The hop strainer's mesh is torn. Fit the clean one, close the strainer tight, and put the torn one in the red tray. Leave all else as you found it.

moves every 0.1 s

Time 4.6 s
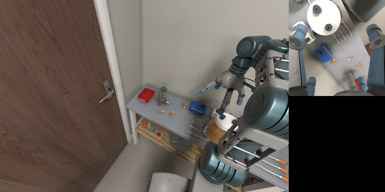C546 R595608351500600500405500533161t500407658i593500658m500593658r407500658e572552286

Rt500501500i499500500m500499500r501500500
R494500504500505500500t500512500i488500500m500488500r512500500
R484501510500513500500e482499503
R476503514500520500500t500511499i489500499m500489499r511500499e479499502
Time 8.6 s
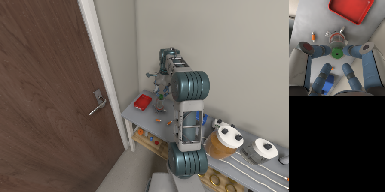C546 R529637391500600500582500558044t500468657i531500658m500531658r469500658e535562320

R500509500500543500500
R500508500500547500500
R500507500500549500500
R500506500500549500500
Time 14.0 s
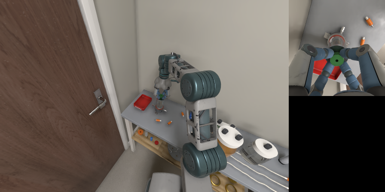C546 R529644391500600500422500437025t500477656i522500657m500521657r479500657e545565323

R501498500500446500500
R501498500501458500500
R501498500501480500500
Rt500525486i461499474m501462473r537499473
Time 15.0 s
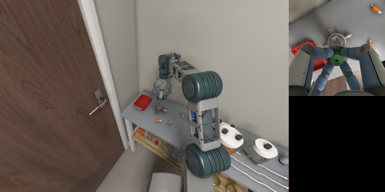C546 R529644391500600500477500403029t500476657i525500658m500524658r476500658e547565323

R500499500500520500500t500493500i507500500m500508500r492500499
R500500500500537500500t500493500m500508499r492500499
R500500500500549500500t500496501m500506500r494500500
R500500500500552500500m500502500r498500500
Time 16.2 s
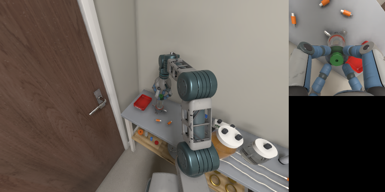C546 R529644391500600500425500566044t500469658i531500658m500532657r468500657e541563322

R500500500500553500500
R500500500500553500500
R500500500500553500500
R501500500500553500500
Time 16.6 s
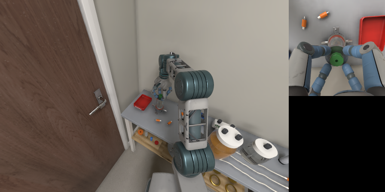C546 R529644392500600500493500600044t500469658i531500658m500532657r468500657e538563322

R501500500500553500500
R500499500500552500500
R500500500500552500500
R500500500500553500500
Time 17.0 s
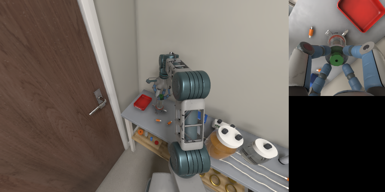C546 R529644392500600500565500576044t500469658i531500658m500532657r468500657e536563321

R500500500500553500500
R500500500500553500500
R500500500500553500500e490502498
R500499500500552499500
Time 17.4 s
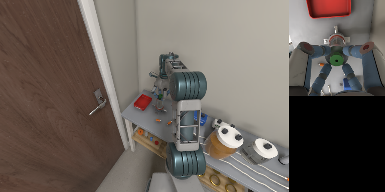C546 R529644392499600500600501507044t500469658i531500658m500532657r468500657e533564321

R499499499500552499500
R500500499500553500500
R501500500500553500500
R500500500500553500500
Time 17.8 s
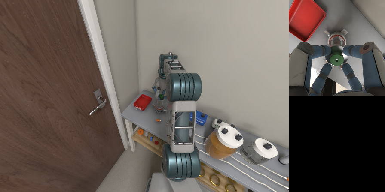C546 R529644392500600500576500435044t500469658i531500658m500532657r468500657e530565321

R500500500500541500500
R501500500500520500500
R500500500
hold
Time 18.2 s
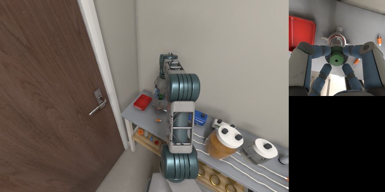C546 R529644391500600500546500411044t500469658i531500658m500532657r468500657e529565321

hold
Rt500506500i495500500m500495500r505500500
hold
Rt500506500i495500500m500495500
Rt500506500i495500500m500495500r505500500
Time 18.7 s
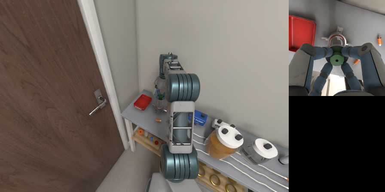C546 R529644391500600500547500411034t500474658i527500658m500527657r473500657e529565321

Rt500506500i495500500m500495500r505500500
Rt500501500i495500500m500495500
Rt500500499i499500500m500499500r505500500
Rt500506497i494500497m500495497r505500498
Rt500513495i486500493m500486493r513500494
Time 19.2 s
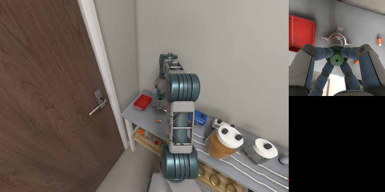C546 R529644392500600500547500412029t500476658i524500658m500524658r477500658e529565321

Rt500517492i478500488m500478489r520500489
R501500500500488500500t500517492i477500488m500477488r521500488
R501499499500467500500
R500499499501452500500m500478489
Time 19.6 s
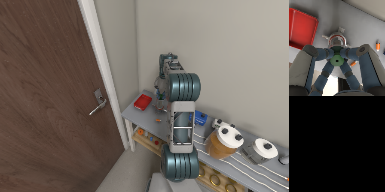C546 R529644391500600500565500424025t500478657i523500657m500523657r478500657e530565321

R501499500500447500500
R501499500500446500500
R501499500500446500500
R500499500500446500500
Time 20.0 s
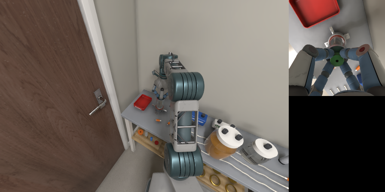C546 R529644391500600500600500493025t500479657i522500657m500523657r478500657e532564321

R500499500500446500500
R500499500500446500500
R500499500500446500500
R500499500500446500500
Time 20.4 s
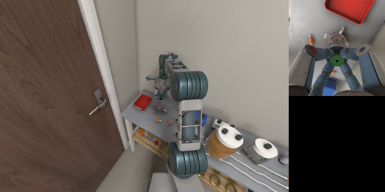C546 R529644391500600500575500567025t500479657i522500657m500523657r478500657e535563321

R500499500500446500500
R500499501500447500500
R500499501500447500500
R500499500500446500500
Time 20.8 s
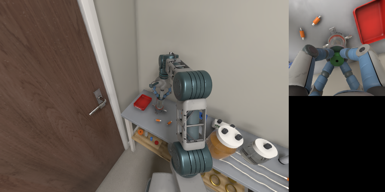C546 R529644391500600500505500600025t500478657i522500657m500523657r478500657e538563321

R500499500500446500500
R500499500500446500500
R500499500500446500500
R500499500500446500500
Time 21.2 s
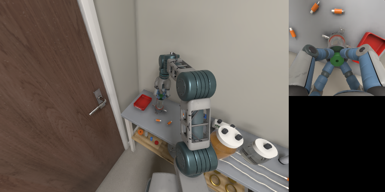C546 R529644391500600500439500579025t500479657i522500657m500523657r478500657e541563322

R500499500500446500500
R499499500500446499500
R499499500500446499500
R500499500500446500500
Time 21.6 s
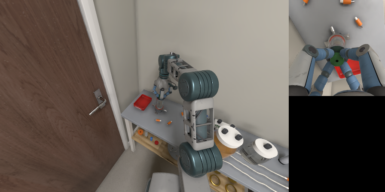C546 R529644392501600500400501502025t500478657i522500657m500523657r478500657e543564322

R500499500500446500500
R500499500500446500500
R500499500500446500500
R500499499500446500500
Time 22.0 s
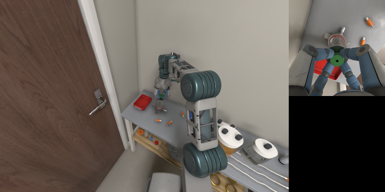C546 R529644392500600500429500430025t500479657i522500657m500523657r478500657e545565323

R500499499500446500500
R500499499500458500500
R500499499500480500500
R500499499500495500500
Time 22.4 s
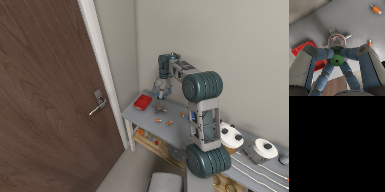C546 R529644391500600500479500402025t500478657i522500657m500523657r478500657e547565323

hold
hold
Rt500508497i489500495m500489495r511500495
R500499500500502500500t500499500i501500500m500499500r501500500
R500499500500506500500t500498500i502500500m500502500r498500500
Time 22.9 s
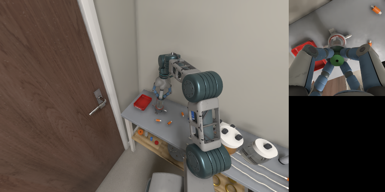C546 R529644392500600500478500402028t500477658i524500657m500524657r477500657e547565323

R500499500500513500500t500496500i504500500m500504500r496500500
R500500500500529500500t500492500i507500500m500508500r492500500
R500500499500545500500t500491500i508500500m500508500r491500500
R500500500500552500500t500495500i505500500m500505500r495500500
